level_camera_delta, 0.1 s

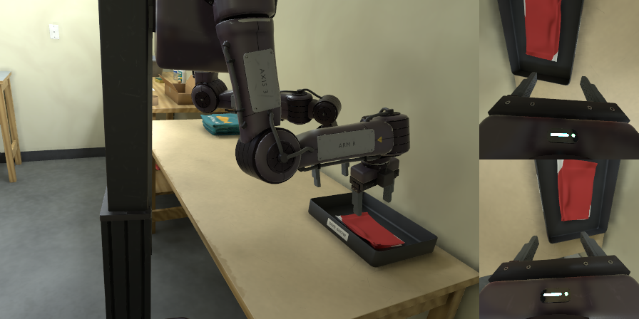R 374 392 792, 22 96 14, 88 -26 40, 85. L 306 392 946, 25 97 7, -88 26 -40, 88. Base. Camera 1346, 3 36 93, 100 -9 0

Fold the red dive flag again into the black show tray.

R486493474501500499525 L472493510500500498522 B500500500
